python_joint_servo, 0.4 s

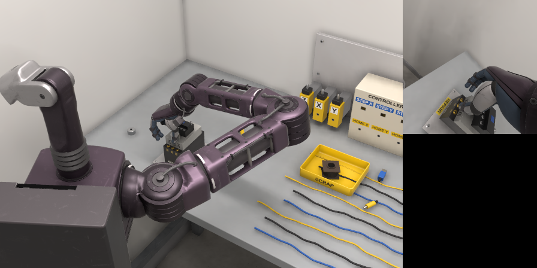R joints 105 57 -106 120 99 -46 -6, 433 -98 106, 0 0 -100, 40 92 0, 31, tips 12 15 105, 20 59 105, 5 58 105, -8 33 55, -18 33 50. Torso joints 609. Base. Camera -685 -349 1042, 77 11 -63, 10 -99 -4
arm.servo_j([1.840, 0.989, -1.854, 2.097, 1.733, -0.809, -0.108])
arm.gripper.move(0.031)
arm.move_thumb(0.012, 0.015, 0.105)
arm.move_index(0.020, 0.059, 0.105)
arm.move_middle(0.005, 0.058, 0.105)
arm.move_ring(-0.008, 0.033, 0.055)
arm.move_little(-0.018, 0.033, 0.050)
torso.move(0.609)
base.move(0.000, 0.000, 0.000)

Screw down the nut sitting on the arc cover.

arm.servo_j([1.820, 1.060, -1.837, 2.027, 1.790, -0.848, -0.220])
arm.gripper.move(0.026)
arm.move_thumb(0.013, 0.021, 0.105)
arm.move_little(-0.017, 0.033, 0.050)
base.move(-0.001, 0.001, 0.001)
